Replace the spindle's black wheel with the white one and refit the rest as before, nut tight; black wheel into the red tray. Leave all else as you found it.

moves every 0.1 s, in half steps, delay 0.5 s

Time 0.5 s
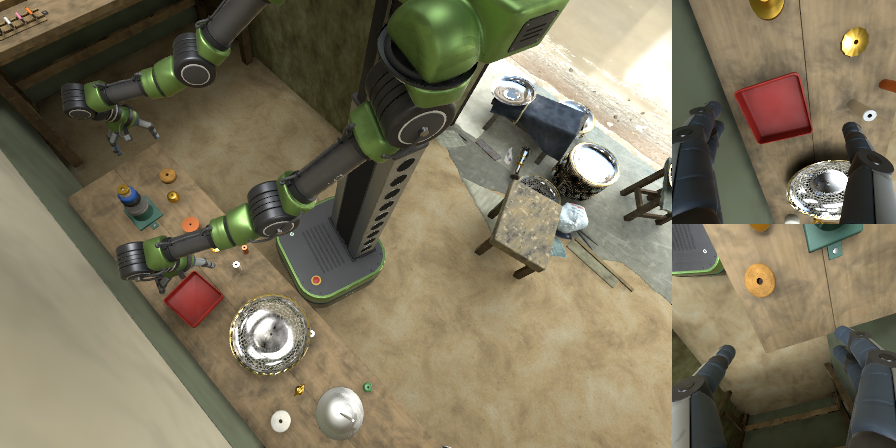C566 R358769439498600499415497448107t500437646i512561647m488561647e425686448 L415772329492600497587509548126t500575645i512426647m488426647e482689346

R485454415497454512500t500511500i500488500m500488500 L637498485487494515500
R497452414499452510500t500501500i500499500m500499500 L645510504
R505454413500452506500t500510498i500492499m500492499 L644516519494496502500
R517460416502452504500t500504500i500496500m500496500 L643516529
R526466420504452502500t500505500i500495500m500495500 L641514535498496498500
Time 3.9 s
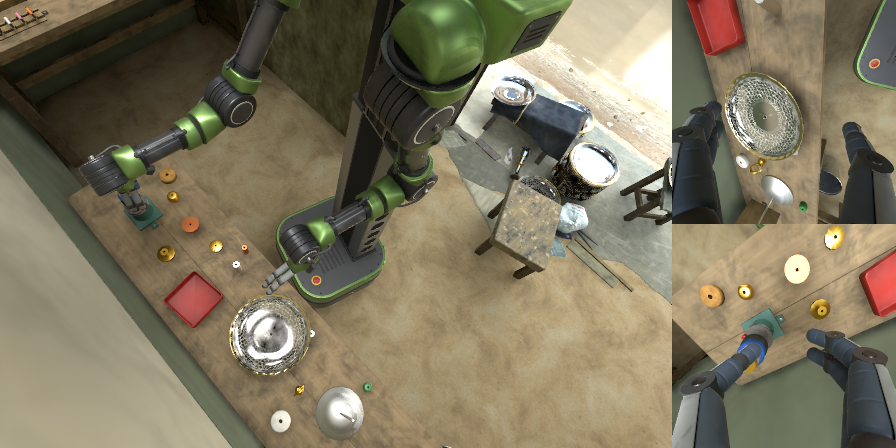C566 R379749382500600500535500406049t500466645i512533647m488533647e449694424 L489766328464590476575543550126t500575645i512426647m488426647e567705382

B494467526
R498500506 B493461531
B493455536
B492450540
B492445544
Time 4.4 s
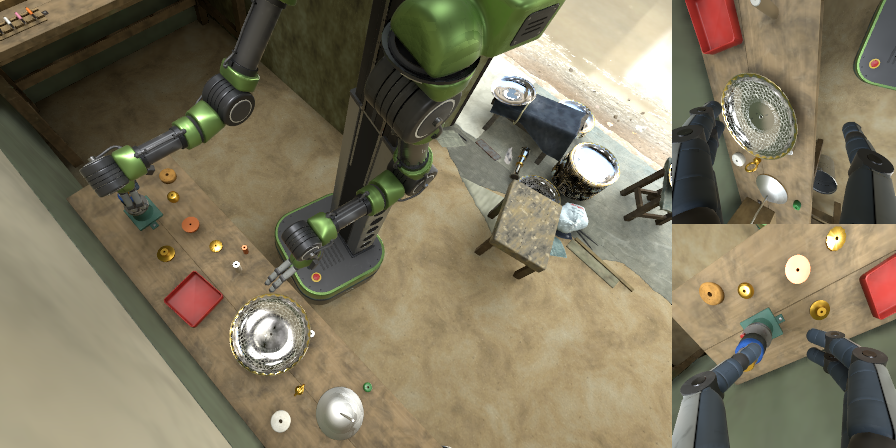C566 R379749382500600500538500408049t500466645i512533647m488533647e447694426 L490766332465590475573543553126t500575645i512426647m488426647e567705387

B491441547
B491436551
B490433553
B490430555
B489428557
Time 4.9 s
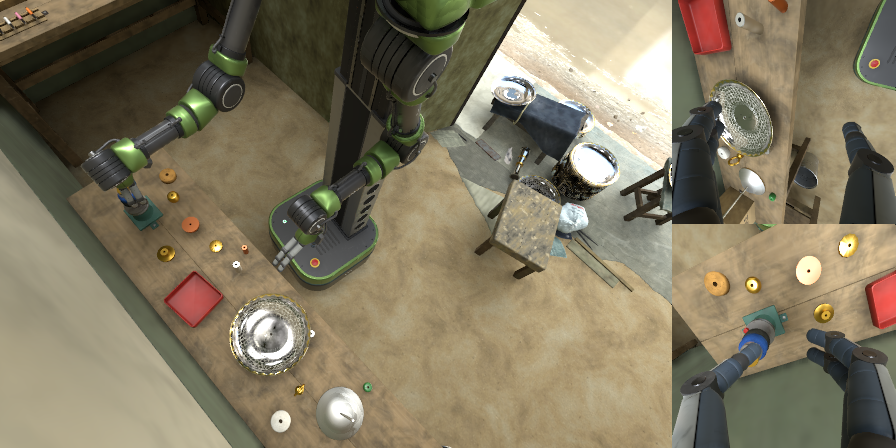C566 R377749384500600500548500412049t500466645i512533647m488533647e440694436 L493766347468590471567543560126t500575645i512426647m488426647e563705411

B489426559
B489425560
B490425560
B489426560
B489426559
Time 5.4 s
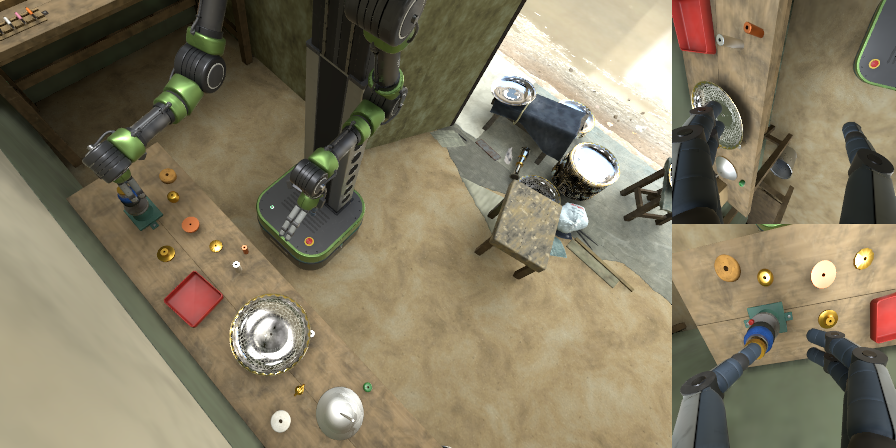C566 R373749388500600500565500424049t500466645i512533647m488533647e426694450 L495766375474590465553543573126t500575645i512426647m488426647e552705447

B489427557
B490429556
B490433554
B491436551
B491440548
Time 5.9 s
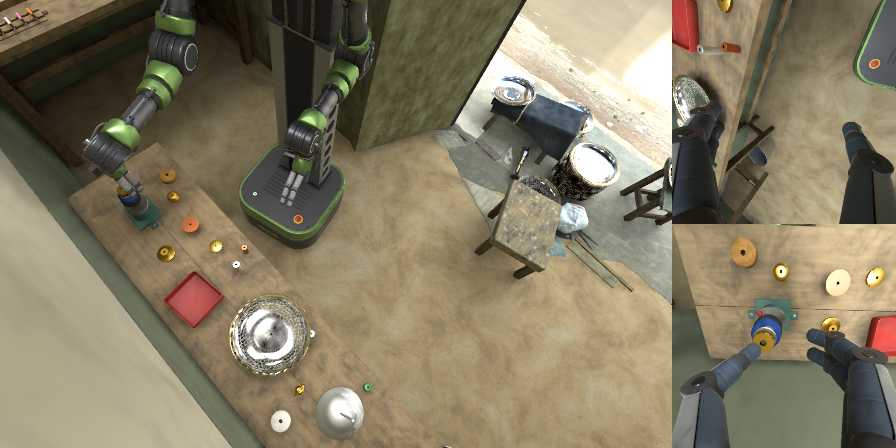C566 R369749390500600500578500438049t500466645i512533647m488533647e407694462 L491766401481590461538543582126t500575645i512426647m488426647e531706487

B492444545
B492449541
B492454537
B493460532
B494466527
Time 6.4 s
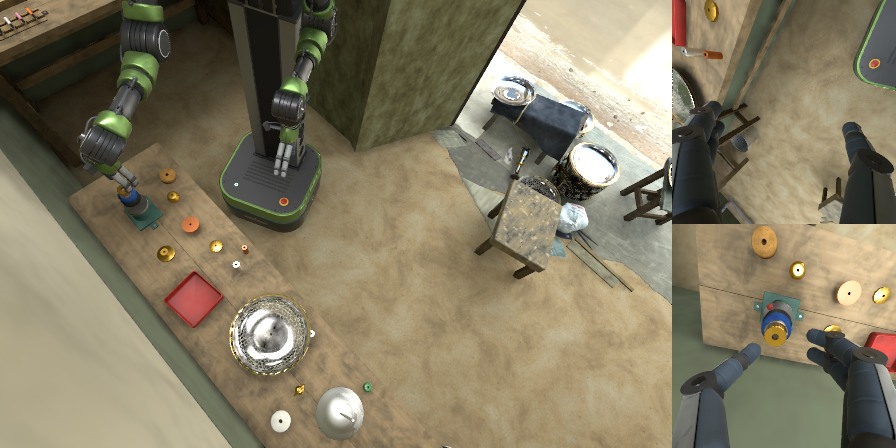C566 R364749393500600500590500456049t500466645i512533647m488533647e388694470 L480766429490590458520543588126t500575645i512426647m488426647e504706518

B495472522
B496478518
B497485512
B499492506
hold
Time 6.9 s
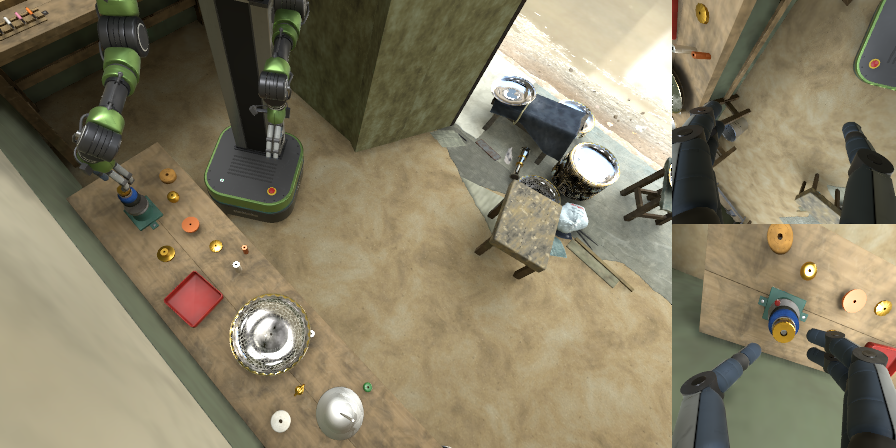C566 R360749393500600500595500468049t500466645i512533647m488533647e373694473 L471766445496590457508543590126t500575645i512426647m488426647e481705538

hold
hold
hold
hold
hold
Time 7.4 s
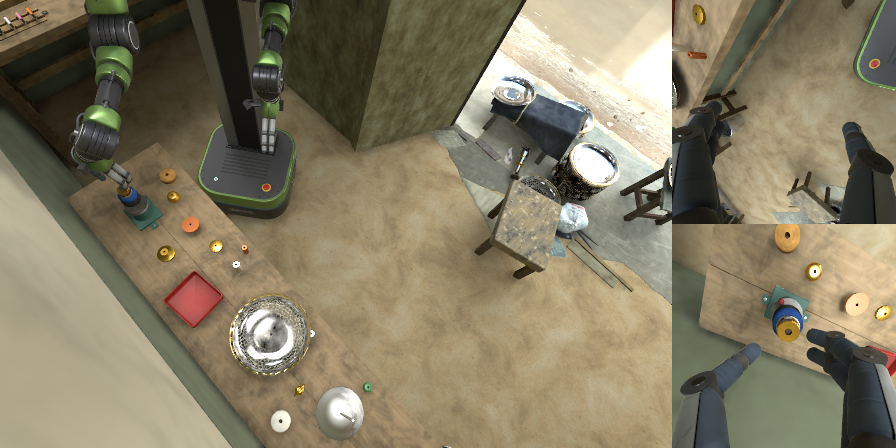C566 R359750393500600500596500473049t500466645i512533647m488533647e367694474 L467766450498590457504543590126t500575645i512426647m488426647e471705544

hold
hold
hold
R501502502500504500500t500503500i500497500m500497500
R503506503500512500500t500508499i500494499m500494499
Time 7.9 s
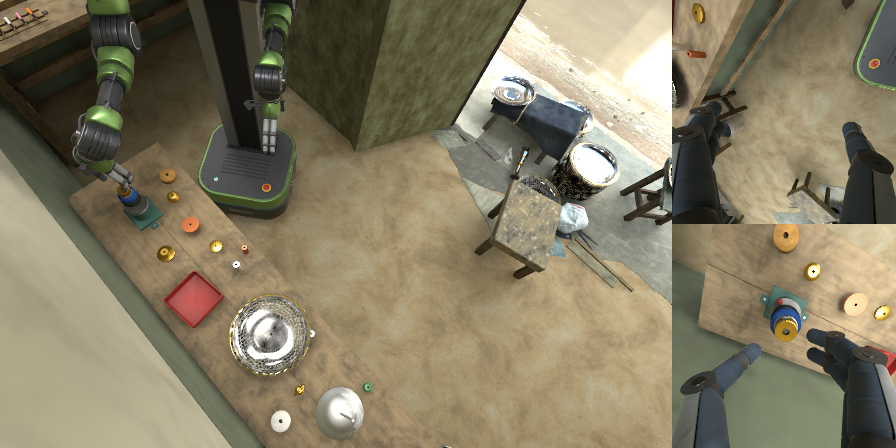C566 R360749393500600500596500473049t500466645i512533647m488533647e367694474 L468766450498590457504543590126t500575645i512426647m488426647e472705544

R503514503500522500500t500503500i500498500m500498500
R504520502500532500500t500509498i500492499m500492499
R504528502500538500500t500498501i500501501m500501501
R505534503500540500500
R504540502500538500500
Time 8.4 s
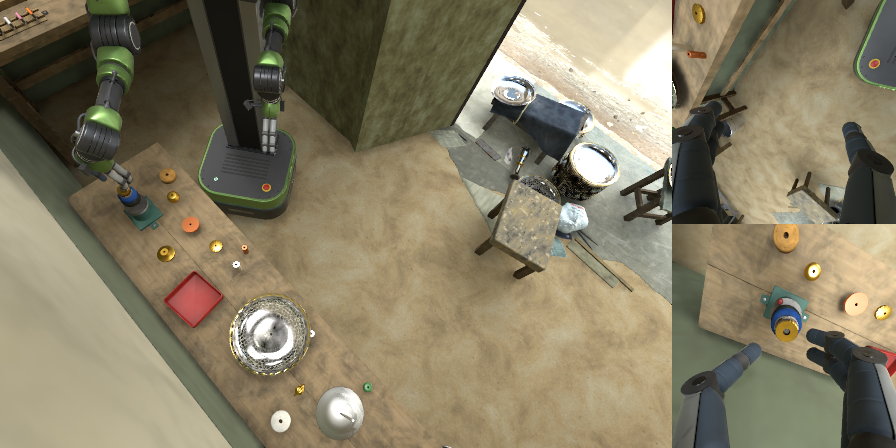C566 R360750393500600500596500472047t500467645i512532647m488532647e367694474 L468766450498590457504543590126t500575645i512426647m488426647e471705544

R503542503500534500500i500502500m500502500
R500536503500526500500t500499500
R500526503500518500500
R500516503
hold
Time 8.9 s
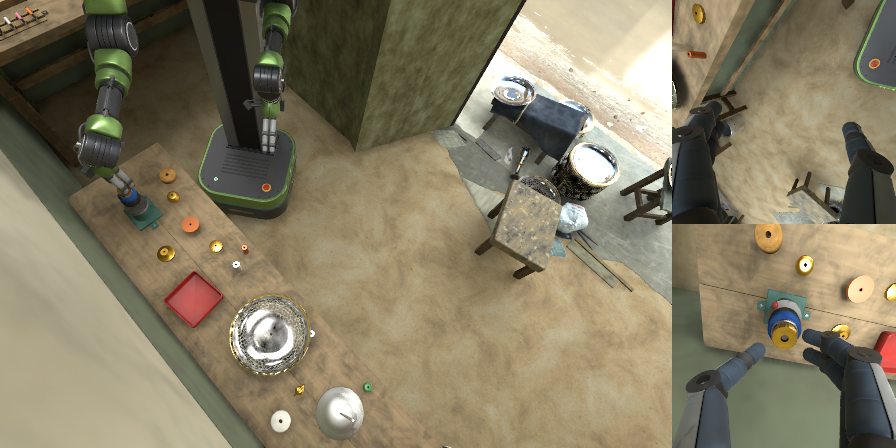C566 R360754393500600500588500453040t500471645i512528647m488528647e367691470 L468766450498590457504543590126t500575645i512426647m488426647e471705544

hold
Rt500505500i500495500m500495500
Rt500512500i500488500m500488500
R498498501t500508498i500494499m500494499
Rt500502500i500497500m500497500
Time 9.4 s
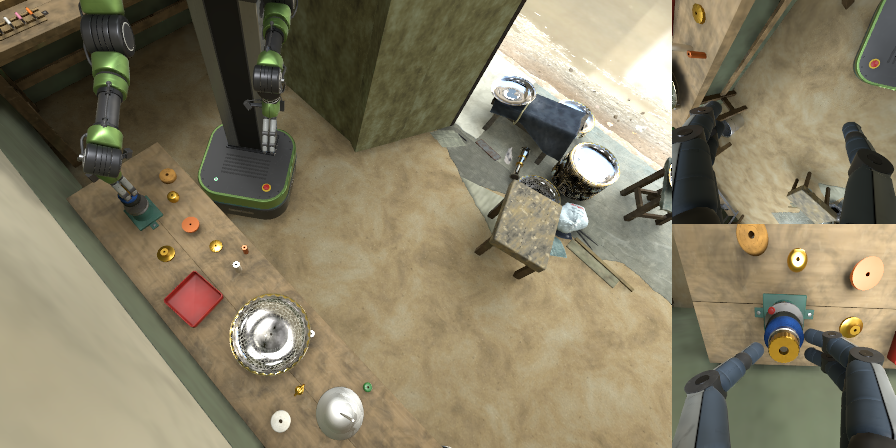C566 R361762393500600500578500438044t500469646i512530647m488530647e367688466 L468766450498590457504543590126t500575645i512426647m488426647e471705544

Rt500503499i500498499m500498499
Rt500515495i500488497m500488497
Rt500527489i500480493m500480493
Rt500531485i500477491m500476491
hold
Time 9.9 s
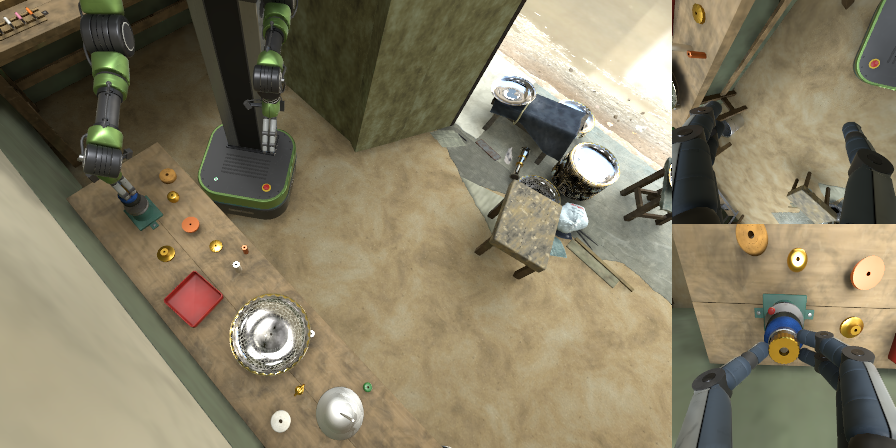C566 R361762393500600500578500438029t500476645i512522646m488522647e367688466 L468766450498590457504543590126t500575645i512426647m488426647e471705544

hold
R501498502i500478491
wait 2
R501498502500456500500
R501498502500410500500
R501498502500372500500
R501498502498358501500
R503498503498354501500
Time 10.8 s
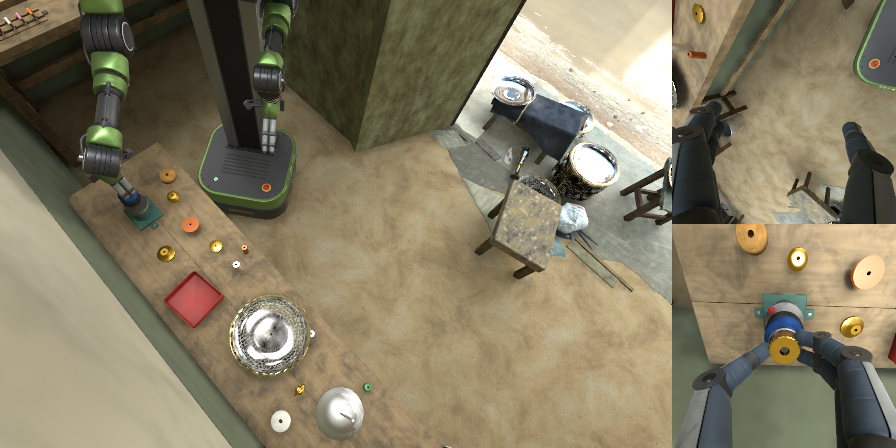C566 R361762393500600500578500438024t500478644i512519646m488519646e367688466 L468766450498590457504543590126t500575645i512426647m488426647e471705544

R503498503498354501500
R503498503498354501500
R501498504498354501500
R501498504498354501500
R501498504496362501500t500523491i500483494m500483494
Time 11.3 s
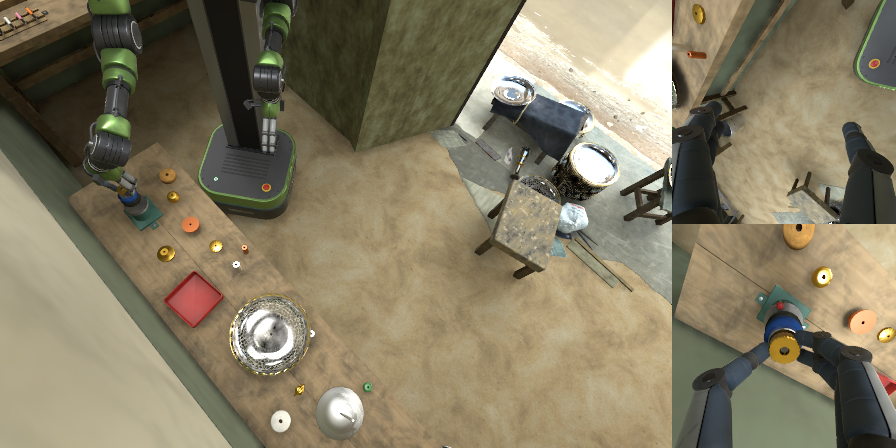C566 R360762393501600500600499499024t500478644i512519646m488519646e367695476 L467766450498590457504543590126t500575645i512426647m488426647e471705544

R501496504496402501500t500508497i500494498m500494498
R501496504496454501500t500499500i500501500m500501500
R501498504498526501500t500498500i500502500m500502500
R501498502500582500500t500498500i500503500m500503500
R501498502500620500500t500497500i500504500m500504500
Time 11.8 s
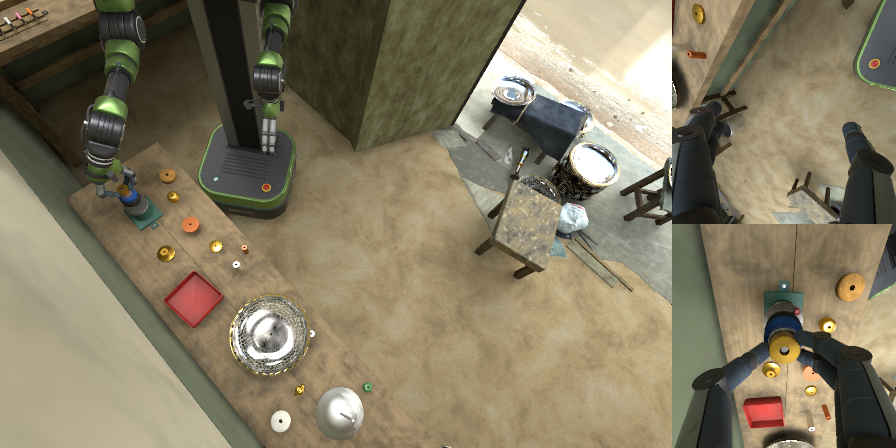C566 R361762393501600502553498585024t500478644i512519646m488519646e364704492 L467766450498590457504543590126t500575645i512426647m488426647e471705544

R498500501500636500500t500496500i500506500m500506500
R500498500498642501500t500496500
R499498498498644501500t500497500
R500496500500644503500t500500501i500502500m500502500
R500496500500644503500t500503500i500497500m500496500
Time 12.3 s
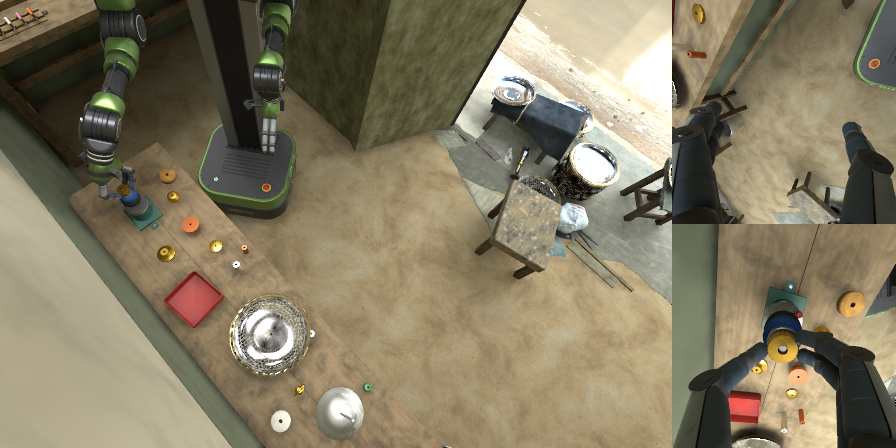C566 R361762393500600501541499591030t500474645i512521646m488521646e363705495 L468766450498590457504543590126t500575645i512426647m488426647e471705544

R498496501501642502500t500504500
R498496501501634502500t500505500i500496500
R497496503501596502500t500505500i500496500m500496500
R497496503501544502500t500500501i500500501m500500501
R500498503500472500500t500506498i500496499m500495499
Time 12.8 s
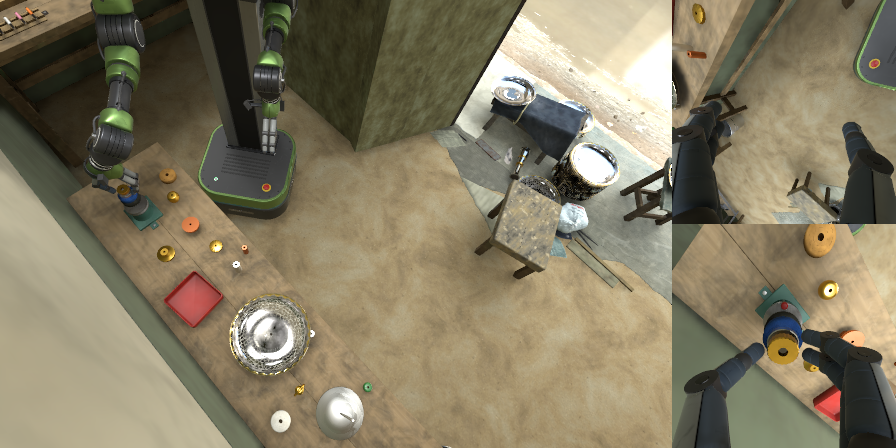C566 R361762393501600500599499516040t500470645i512527646m488527646e367699481 L468766450498590457504543590126t500575645i512426647m488426647e472705544

R500498503499416498500t500517493i500488496m500488496
R501498504500378500500t500529487i500478492m500477492
R501496502500362500500m500480492
R501496502498356501500
R501496502498356501500t500525489i500483494m500482493
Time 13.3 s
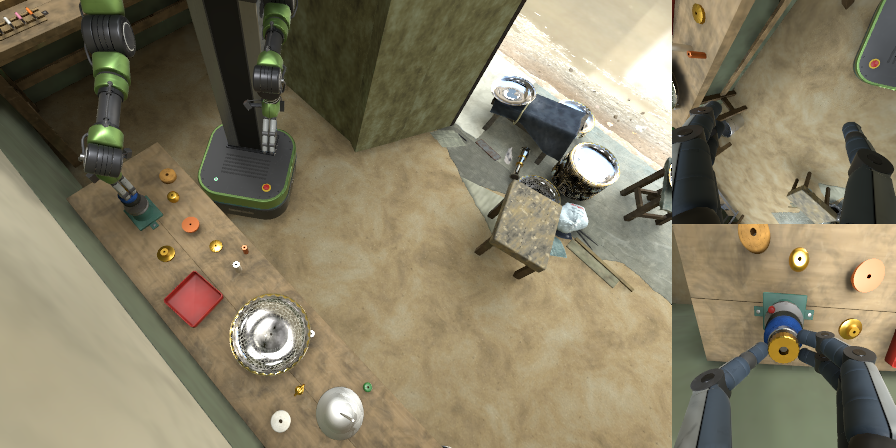C566 R361762393500600500581500441031t500474646i512523646m488522647e367688467 L468766450498590457504543590126t500575645i512426647m488426647e471705544

R500496503498356501500t500524490
R500496503498356501500i500484494
R501496504497354500500t500523491m500483494
R500496503496362501500t500518494i500488496m500487496
R500496503494402500500t500506498i500496499m500496499
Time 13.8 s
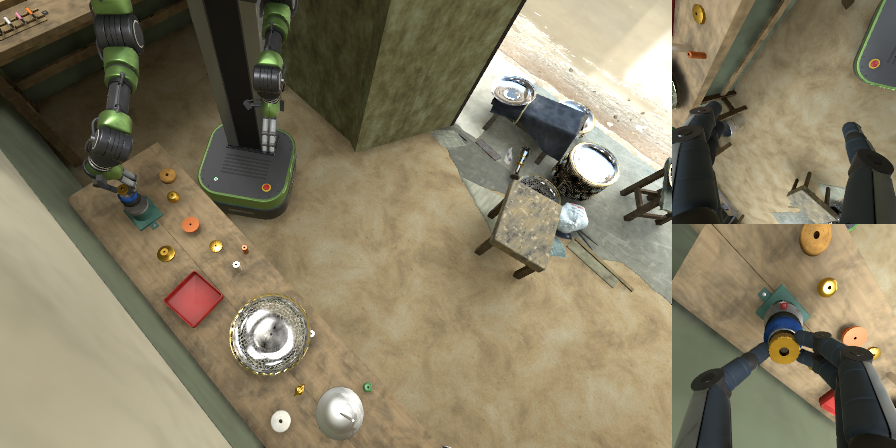C566 R361762393501600501598499520024t500478644i512519645m488519646e367698480 L467766450498590457504543590126t500575645i512426647m488426647e471705544

R501496502496454501500t500499500i500501500m500501500
R501496502497526500500t500498500i500502500m500502500
R501498502500584500500t500497500i500503500m500503500
R501498502500622500500t500498500i500504500m500504500
R500498500498638501500t500498500i500503500
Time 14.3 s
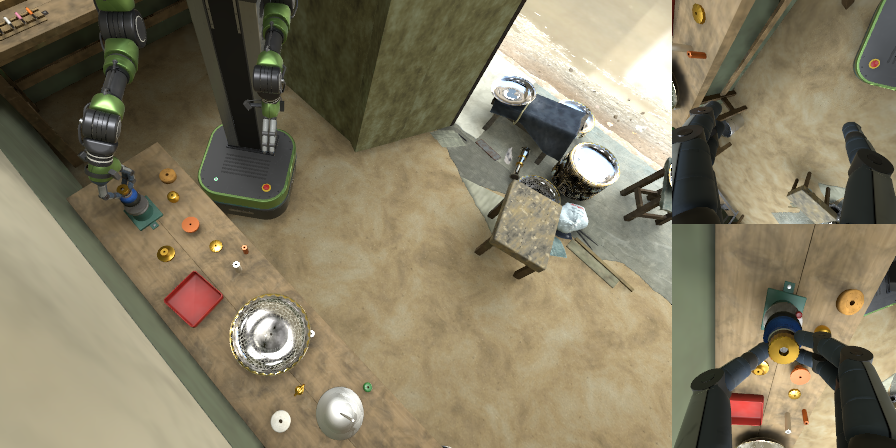C566 R361762393500600502545498589024t500477644i512519645m488519646e363705494 L468766450498590457504543590126t500575645i512426647m488426647e471705544

R500496500498642501500
R499496498498644501500
R499496498498642501500i500502500m500503500
R499496498500642503500t500503501i500498501m500497501
R498498501501642502500i500497501
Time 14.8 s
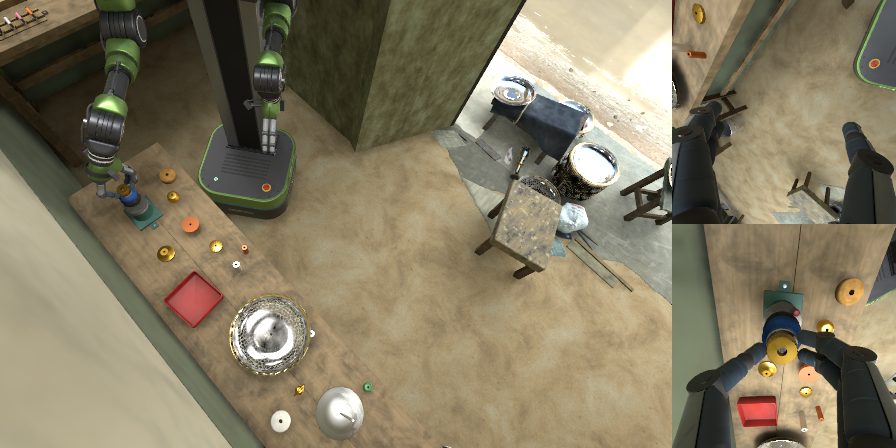C566 R361762393501600501565498576033t500473645i512523646m488523646e364704493 L468766450498590457504543590126t500575645i512426647m488426647e472705544

R498496501501636502500t500504501
R498496504501596502500t500503499i500499499m500498499
R498496504501544502500t500512496i500493497m500492497
R501498504500472500500t500521491i500486494m500485494
R500498503500416500500t500524490i500483494m500483493
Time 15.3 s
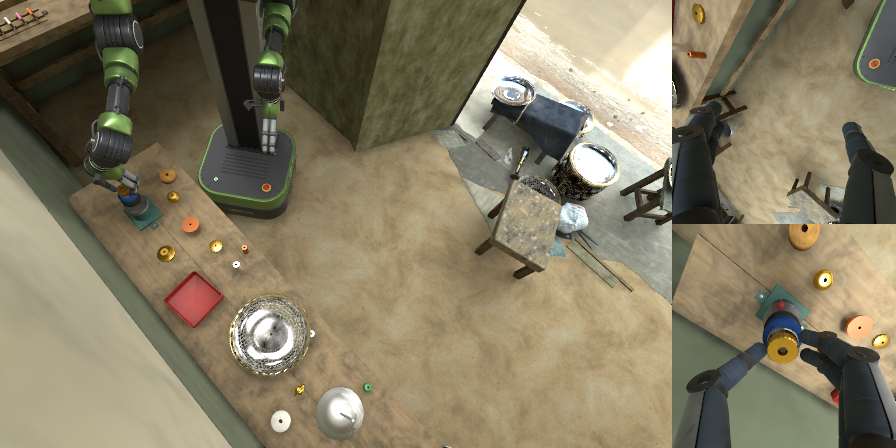C566 R361762393501600499599499487034t500473645i512524646m488524647e367696478 L468766450498590457504543590126t500575645i512426647m488426647e471705544

R501496502500378500500t500524489i500482494m500482493
R501496502500362500500t500527488i500479493m500479492
R501496502500356500500
R503496503498354501500
R501496504498354501500t500526489i500481493m500480493
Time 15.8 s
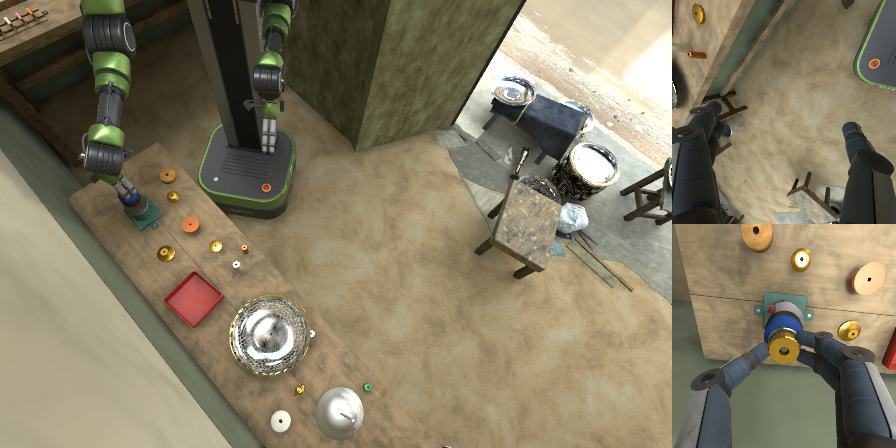C566 R361762393500600500586500448025t500477644i512520645m488519646e367689468 L467766450498590457504543590126t500575645i512426647m488426647e471705544

R501496504497354503500t500525489i500482493m500482493
R501496504496354501500t500524490i500483493
R500496503496362501500t500523491i500484494m500483494
R500496503496400501500t500522491m500484494
R501496502496444501500
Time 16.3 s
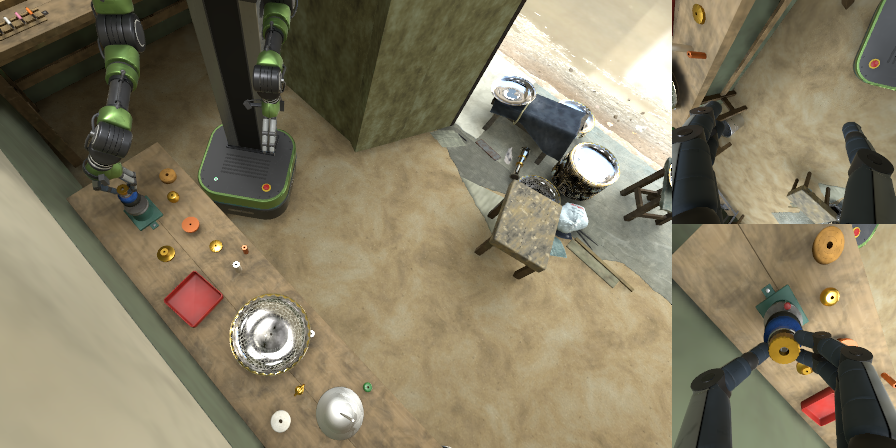C566 R361762393501600501592498539024t500478644i512519645m488519645e366700483 L467766450498590457504543590126t500575645i512426647m488426647e471705544

Ri500485494
R501496502
hold
hold
R500494503t500511497i500492498m500492498
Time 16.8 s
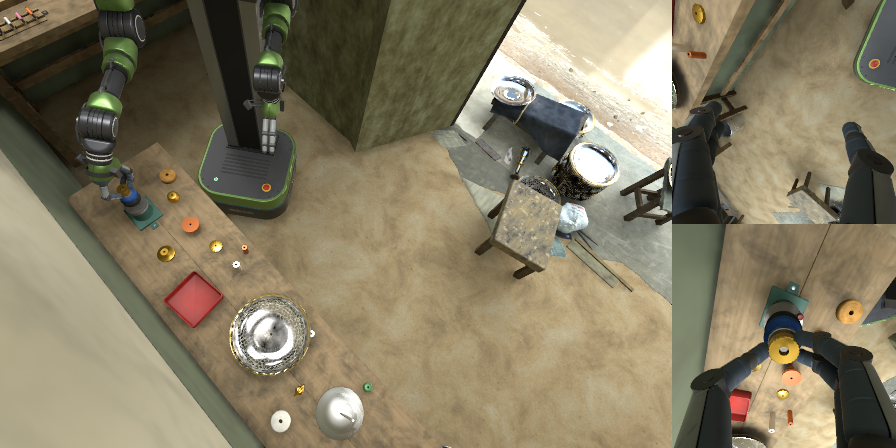C566 R361762393500600501531499595024t500477644i512519645m488519646e362705495 L468766450498590457504543590126t500575645i512426647m488426647e471705544

R501494504500510500500t500499500i500499500m500499500
R501494504500548500500t500499500i500501500m500501500
R501496504500590500500t500498500i500503500m500503500
R500496503498622501500t500498500i500504500m500504500
R500498503498636501500i500504500
R500498500498642501500t500499499
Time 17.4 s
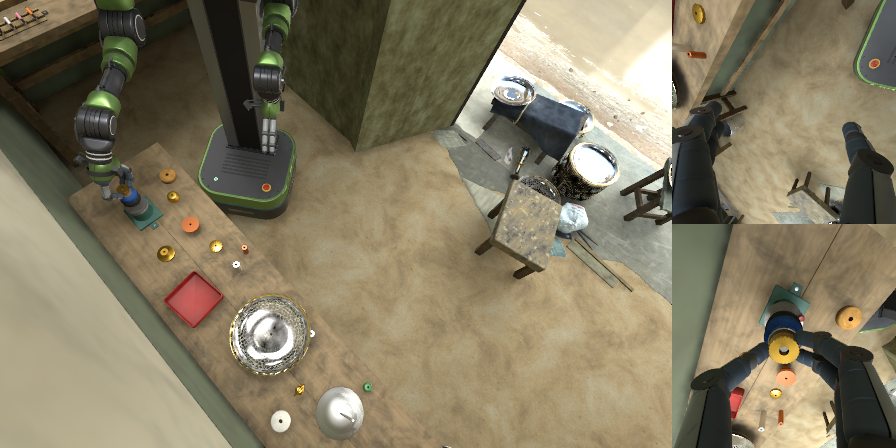C566 R361762393500600500522500597025t500477644i512520646m488519646e362706496 L468766450498590457504543590126t500575645i512426647m488426647e471705544

R500498500498644501500
R499498498500644503500
R499496498501644502500t500502501i500498501m500497500
R500496500501642502500i500497501
R498496501501634502500t500502501
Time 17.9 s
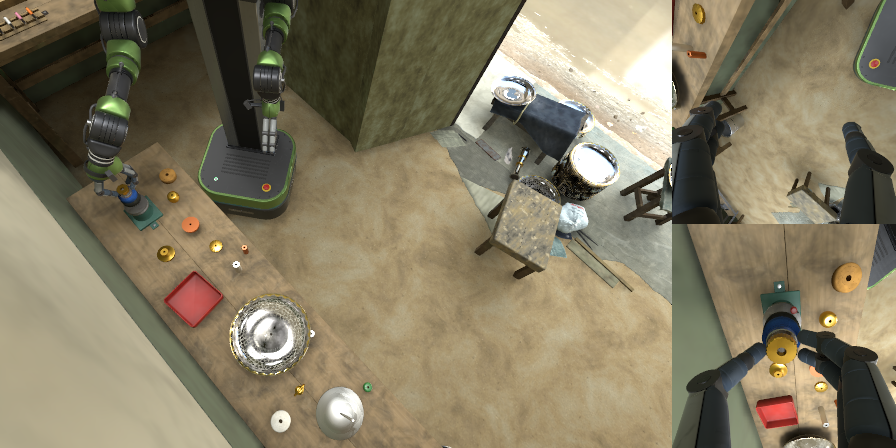C566 R361761394501600501578499562034t500472645i512523646m488523646e365704491 L468766450498590457504543590126t500575645i512426647m488426647e471705544

R498496504501596502500t500504500i500497500
R498496504501544502500t500506499i500495499m500496499
R500498503500472500500t500517494i500487496m500487496
R500498503500416500500t500527488i500480492m500478492
R500498503500378500500t500525489m500480492
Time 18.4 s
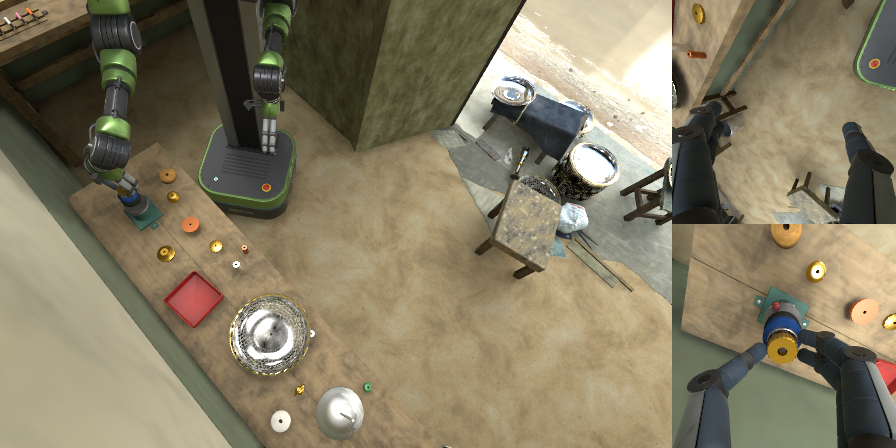C566 R361761393501600500594499467032t500473645i512523647m488521646e367694474 L468766450498590457504543590126t500575645i512426647m488426647e471705544

R500496503500362500500t500524490m500480492
R500496503500356500500t500522491i500484494m500481493
R500496503498356501500t500521492m500482494
R503496503498356501500t500520493i500485495m500483494
R503496503497356500500i500486495
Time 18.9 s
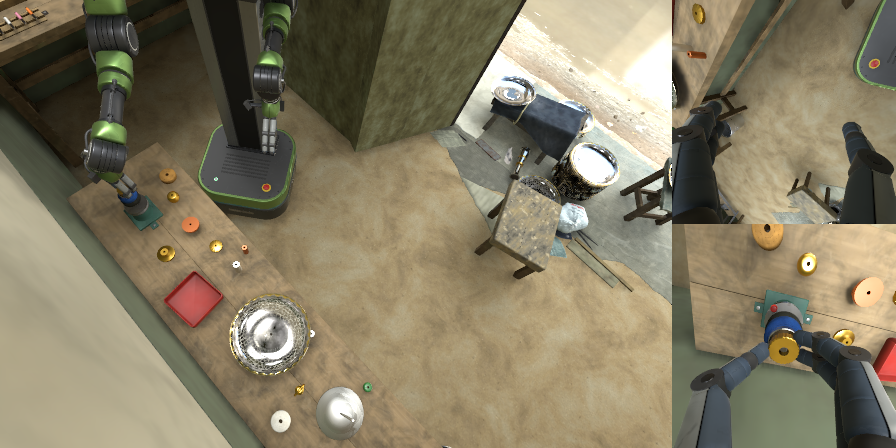C566 R361761393500600500593500463024t500477644i512518646m488519646e367691470 L468766450498590457504543590126t500575645i512426647m488426647e471705544

R503496503497354500500t500519493m500484494
R501496502496362501500t500515495i500490497m500488496
R501496502496402501500t500505499i500497499m500496499
R501496502496454501500t500499500i500501500m500501500
R503498503497526500500t500498500i500502500m500502500
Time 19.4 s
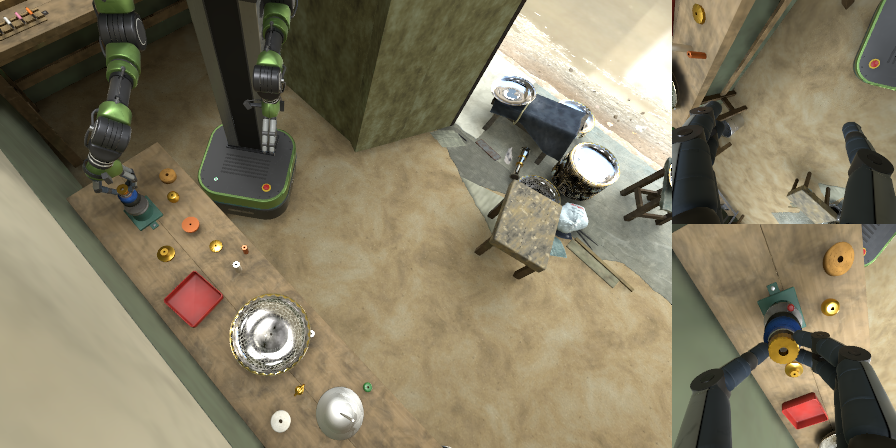C566 R361761393501600501582499557024t500477644i512518646m488518646e366702487 L467766450498590457504543590126t500575645i512426647m488426647e471705544

R501498502499584498500t500498500i500503500m500503500
R503498500500622500500t500497500i500504500m500504500
R500498500500638500500m500504500
R500496500498642501500
R499496498498644501500
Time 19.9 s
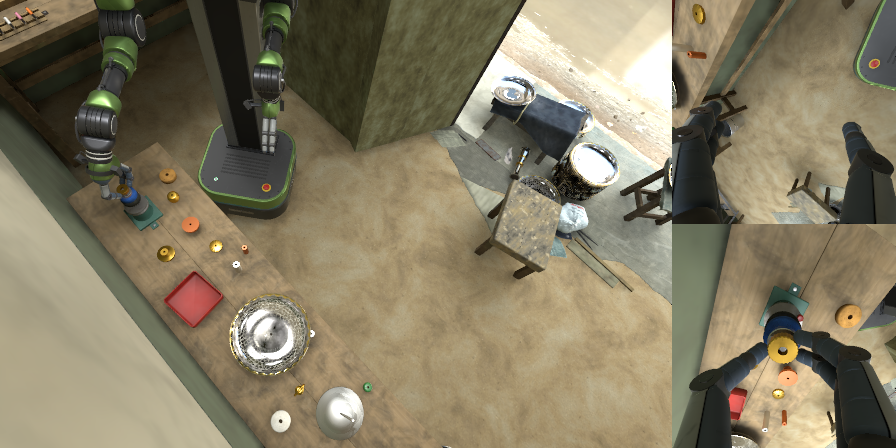C566 R361761393500600500526500597028t500474645i512519646m488519646e362706496 L467766450498590457504543590126t500575645i512426647m488426647e471705544

R499496498500644503500i500504500m500503500
R499496498500642503500t500503500i500498500m500497500
R498498501501642502500t500504500m500496500
R497498503501634502500
R497496503501596502500t500499500i500501500m500501500
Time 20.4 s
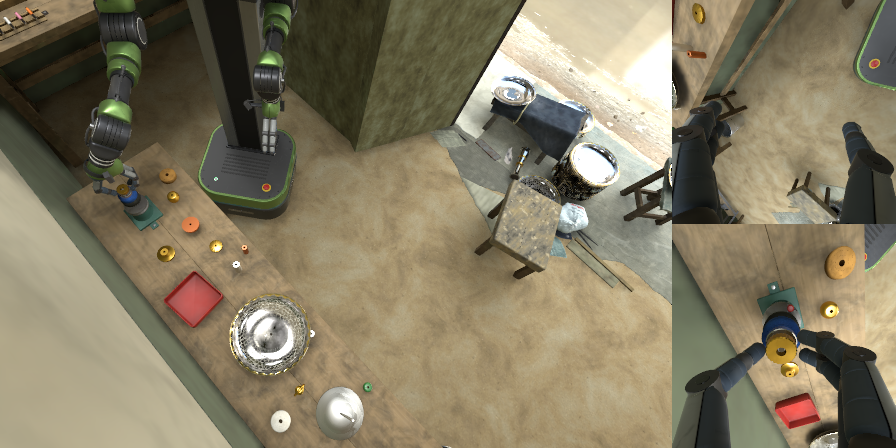C566 R361761393501600501589499545035t500471645i512523646m488524646e365702488 L468766450498590457504543590126t500575645i512426647m488426647e472706544

R498496504501544502500t500506498i500496499m500496499
R500496503500472500500t500519494i500486496m500486496
R501498504500416500500t500529488i500477492m500477492
R500498503500378500500t500528487i500478491m500478491
R500498503500362500500m500478491
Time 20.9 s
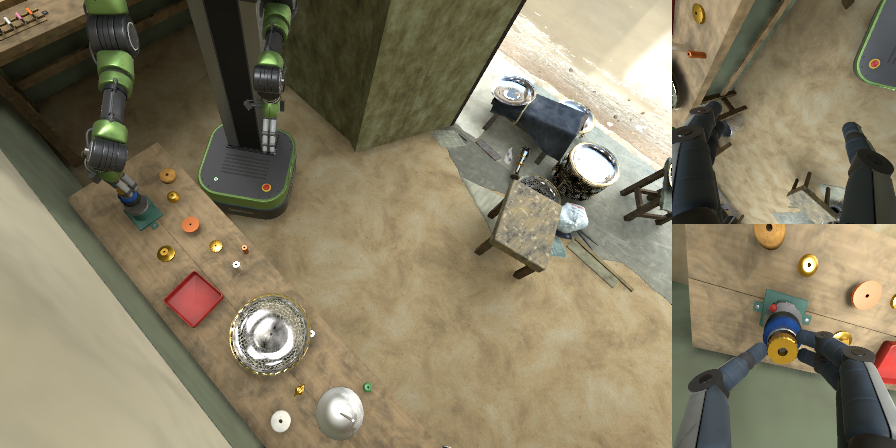C566 R361761393500600500587499451030t500474645i512521646m488521646e367692471 L468766450498590457504543590126t500575645i512426647m488426647e471705544

R500498503500356500500t500526489i500481493m500480492
R501496502498354501500t500524490i500482493
R503498503498356501500m500481493
R503498503498356501500t500523491i500483494m500482493
R501498504497356500500
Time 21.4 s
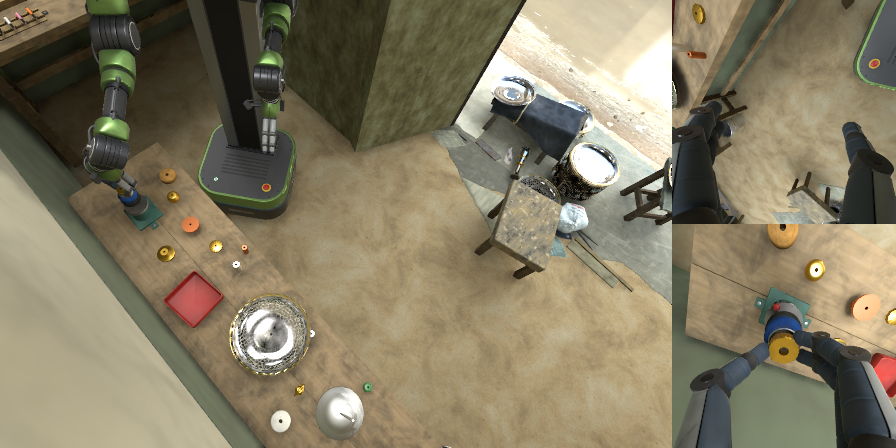C566 R361761393501600500598499481024t500477644i512518645m488519646e367693473 L468766450498590457504543590126t500575645i512426647m488426647e471705544

R503496503497362500500t500517494i500488496m500486495
R503496503494402500500t500506498i500496499m500495499
R503498503496454501500t500499500i500501500m500501500
R503498503497526500500t500498500i500502500m500502500
R503498503500584500500t500498500i500503500m500504500
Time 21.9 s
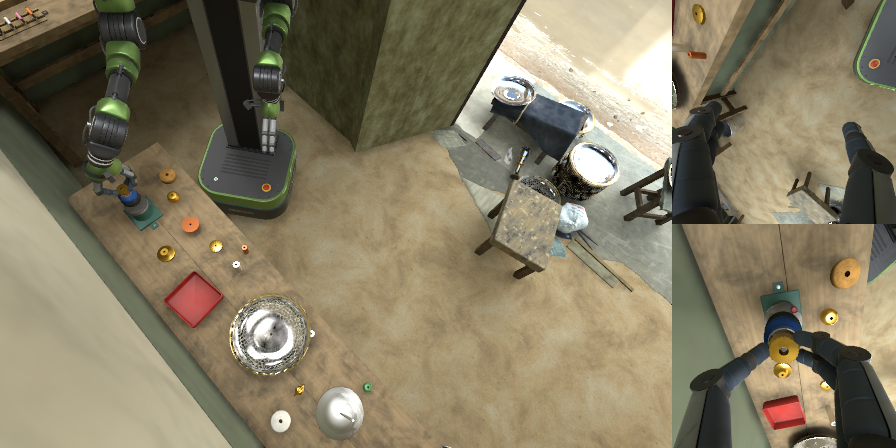C566 R361761393501600502569498572024t500477644i512518646m488519646e365703490 L467766450498590457504543590126t500575645i512426647m488426647e471705544

R501498502500622500500t500498500i500504500m500504500
R500498500498638501500
R499498498498642501500
R499496498498642501500
R499496498498642501500t500500499
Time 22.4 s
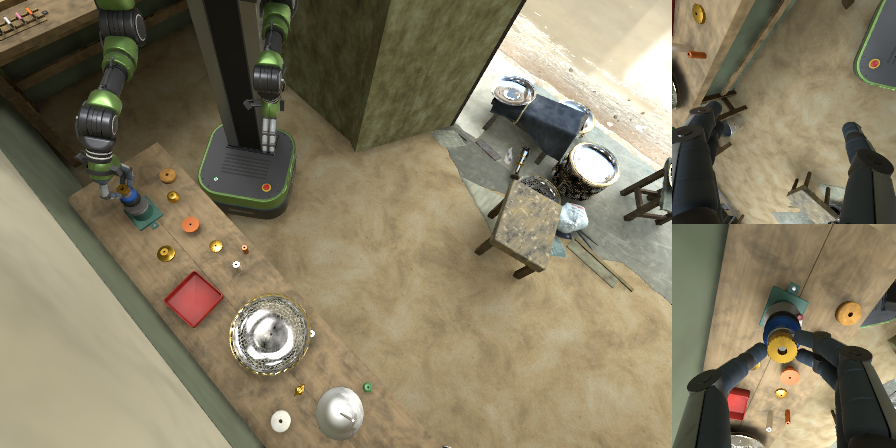C566 R361761393500600501534499594029t500473644i512520646m488520646e362706496 L468766450498590457504543590126t500575645i512426647m488426647e471705544

R500496500500642503500t500502501i500498501m500497501
R498498501501644502500t500503501
R498496501501636502500
R497496503501596502500t500501500i500498499m500498499
R497496503501544502500t500510497i500491497m500492497
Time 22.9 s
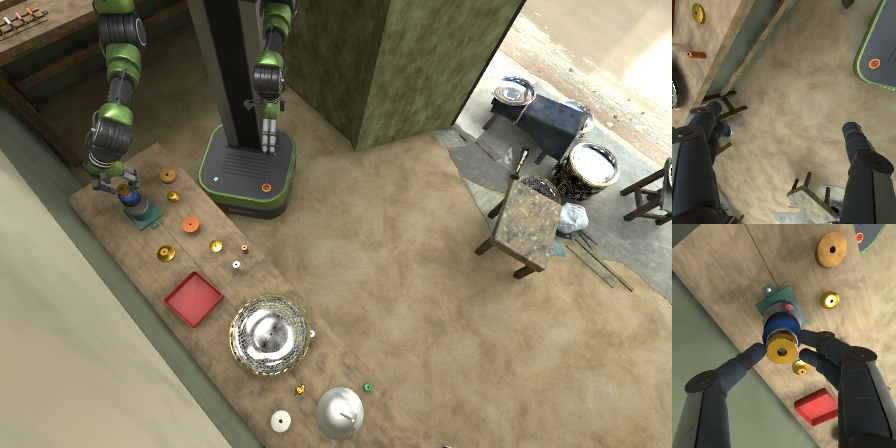C566 R361761393501600500596499526034t500472644i512523646m488524646e366701485 L468766450498590457504543590126t500575645i512426647m488426647e472705544

R500498503500472500500t500520492i500484494m500484494
R500498503500416500500t500522491i500483493m500483493
R501496504500378500500t500520492i500484494
R501496504500362500500t500522491i500482493m500481493
R500496503500356500500t500525489i500480492m500479492
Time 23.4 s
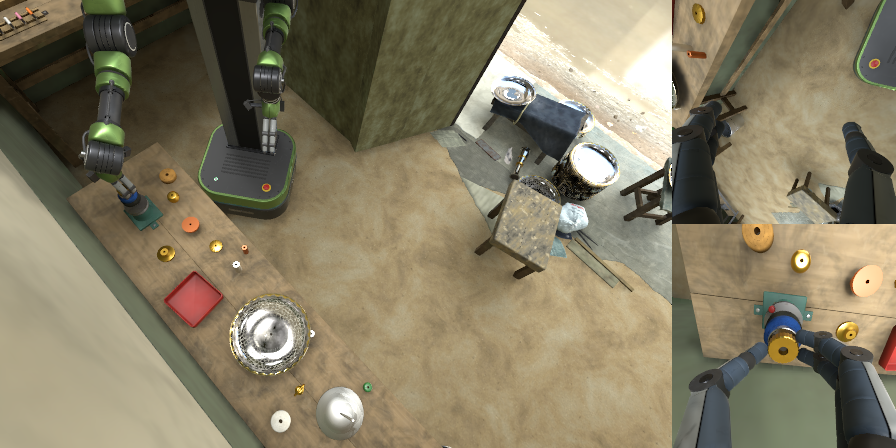C566 R361761393500600500581500442030t500474645i512520646m488521647e367690468 L468766450498590457504543590126t500575645i512426647m488426647e471705544

R500496503498354501500
R501496504498354501500t500524490i500481493
R501496504497356503500m500481493
R501496504497356500500
R501496502497364500500
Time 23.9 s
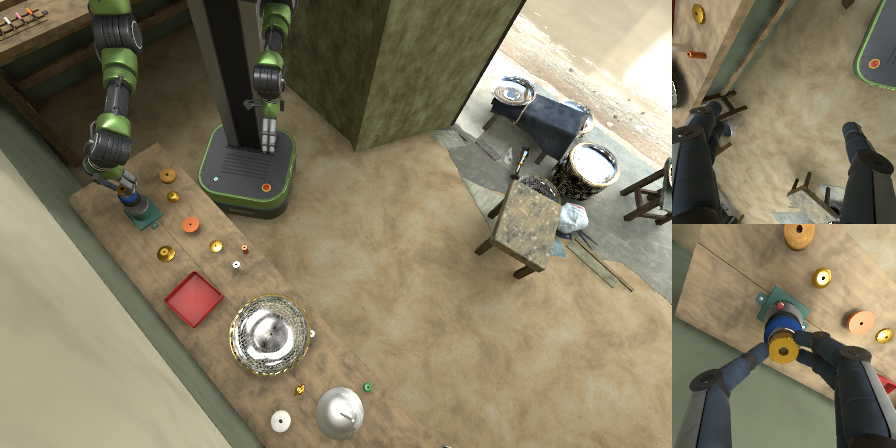C566 R361761393501600500600499500024t500477644i512518645m488519646e367696477 L467766450498590457504543590126t500575645i512426647m488426647e471705544

R501496502496400501500t500523491i500483494m500483494
R501496502496444501500i500484494
Rt500522492
Rt500521492m500483494
R501496502499498498500i500484494m500484494
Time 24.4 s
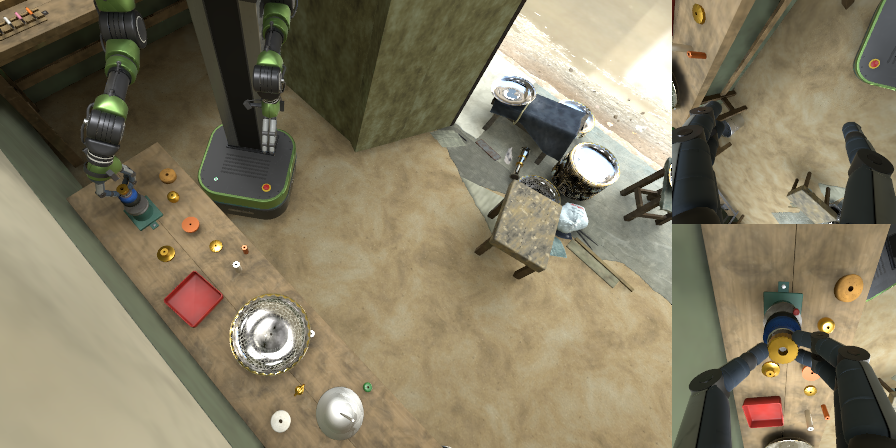C566 R361761393500600502553498585024t500476644i512517646m488518646e364704493 L467766450498590457504543590126t500575645i512426647m488426647e471705544

Rt500520493i500485494
hold
Rm500485494
Rt500510497i500492498m500492498
R501496502500502500500t500501500i500499500m500499500
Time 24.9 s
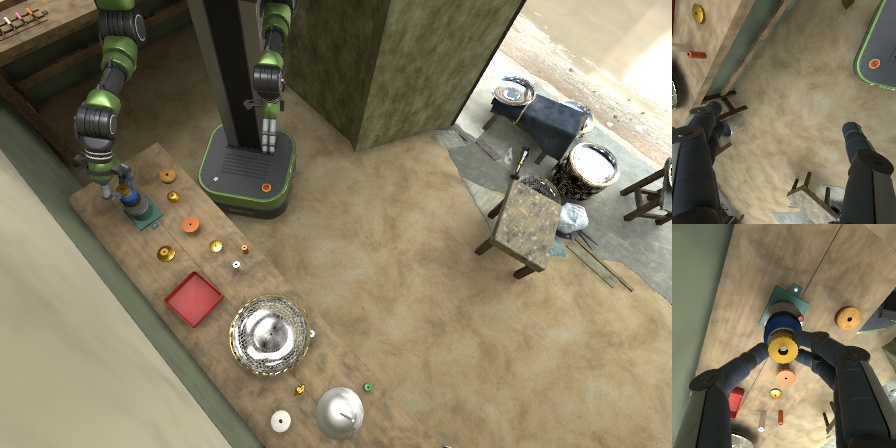C566 R361761393499600500522500598024t500476644i512518646m488518646e362706497 L468766450498590457504543590126t500575645i512426647m488426647e471705544

R501498502500528500500t500499500i500501500m500501500
R503498503500570500500t500498500i500503500m500503500
R503498503500608500500t500497500i500504500m500504500
R501498502498632501500t500497500
R500498500498640501500
R499498498500644503500t500499499
R499496498500644503500t500501500i500505500m500504500
